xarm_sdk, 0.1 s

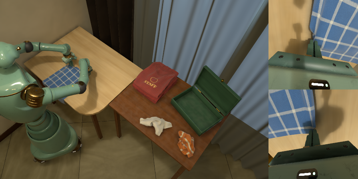R 526 -84 43, 0 7 -100, 100 0 0, 2. L 526 127 42, 0 -7 -100, -100 0 0, 2. Base. Camera -68 -1120 1615, 41 34 -84, 65 -76 2
right.set_servo_cartesian([526.3, -84.1, 42.6, 179.9, -4.2, 90.3])
right.set_gripper_position(14)
left.set_servo_cartesian([525.8, 126.8, 41.8, -180.0, -4.0, -89.9])
left.set_gripper_position(18)
base.move(0.0, 0.0, 0.0)

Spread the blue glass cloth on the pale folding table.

right.set_servo_cartesian([527.0, -84.6, 41.9, 180.0, -4.0, 90.2])
right.set_gripper_position(0)
left.set_servo_cartesian([526.5, 127.3, 41.3, -180.1, -3.8, -90.0])
left.set_gripper_position(4)
base.move(18.6, 0.2, 0.0)
